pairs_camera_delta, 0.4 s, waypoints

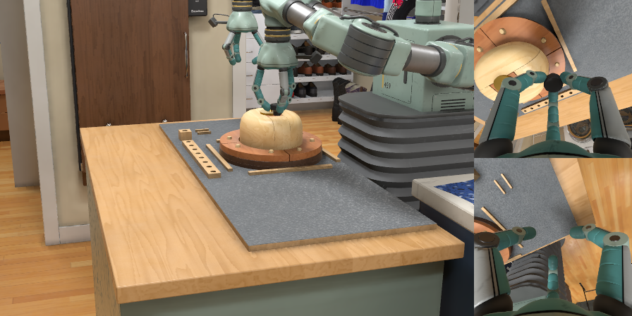R 15 -290 1999, 0 96 28, 69 -20 70, 59, tips 0 -38 139, 33 19 139, -33 19 139. L 94 -123 1564, 1 96 27, 28 26 -92, 26, tips 0 21 146, 18 -10 146, -18 -10 146. Base. Camera 479, 0 -96 -28

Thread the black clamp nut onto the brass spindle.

R: position x=+0 y=+0 z=+1 grip=-1 thumb thumb_x=+0 thumb_y=+0 thumb_z=+0 index index_x=+0 index_y=+0 index_z=+0 middle middle_x=+0 middle_y=+0 middle_z=+0 | L: position x=-7 y=-40 z=+89 rotation rx=+0.1 ry=-19.3 rz=-5.5 grip=-15 thumb thumb_x=+0 thumb_y=-12 thumb_z=-5 index index_x=-17 index_y=+9 index_z=-9 middle middle_x=+16 middle_y=+8 middle_z=-8 | base forward=+0 left=+0 turn_left=+0.0
